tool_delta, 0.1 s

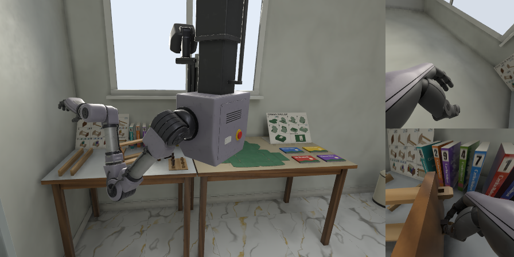R -280 588 1490, -46 81 -35, -33 21 92, 0, tips 15 37 124, 21 57 125, 5 45 63, -12 43 56, -28 40 50. L -554 215 931, -69 61 40, 41 78 -47, 42, tips 15 -18 124, 23 -75 126, 5 -75 125, -13 -76 122, -34 -76 110. Base. Camera 1438, 1 28 96, 100 -2 0

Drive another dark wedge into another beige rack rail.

R497501505501499501501t505516494i499485494m500500500r500500500l500499500 L500500500500500500499t500500500i500501500m500500500r500501500l500500500 B500500500
